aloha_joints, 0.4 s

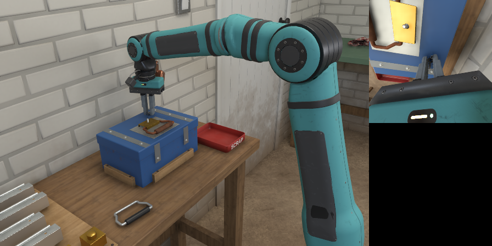R joints 5 10 92 0 78 60, 754 -60 146, 0 0 -100, 91 42 0, 13. Camera -47 669 603, 60 -68 -43, -76 -64 -4
[0.086, 0.172, 1.600, -0.002, 1.366, 1.052, 0.12]

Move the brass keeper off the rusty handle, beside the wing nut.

[0.086, 0.172, 1.587, -0.002, 1.379, 1.052, 0.26]
